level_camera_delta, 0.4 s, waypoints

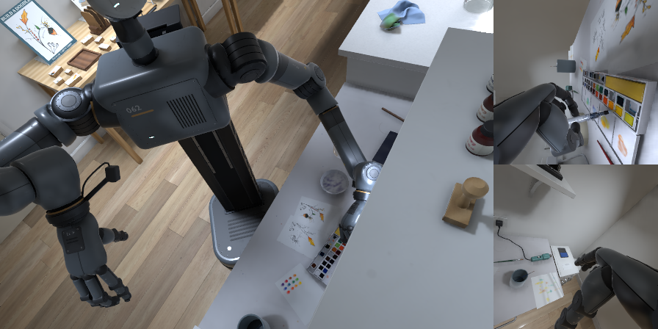R -369 538 154, 0 100 0, 17 0 -98, 96, tips 17 -13 122, 29 106 123, 6 107 125, -18 107 121. L 137 993 304, 26 66 -70, 87 15 46, 1, tips 17 -33 108, 25 -57 109, 6 -44 69, -13 -41 62. Base. Camera 1796, -19 82 54, 98 22 0

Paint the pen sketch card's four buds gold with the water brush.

R500500500 L458491485500500500499t500498499i500502499m500500501r500500500 B500500500
